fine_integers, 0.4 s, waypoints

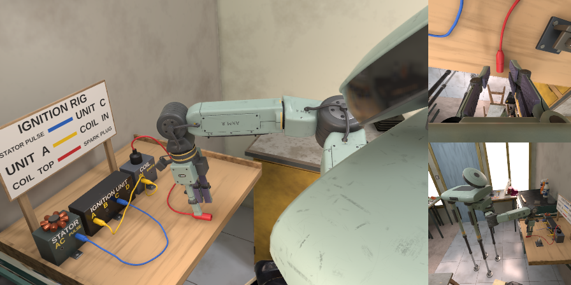R 680 -59 57, -10 -13 -99, 58 -81 5, 38. Camera 64 336 648, 70 -52 -49, -62 -78 -6
68022,-5898,5748,28998,9192,-2040,3826

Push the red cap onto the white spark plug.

68181,-6153,2380,29209,9273,-3026,3827
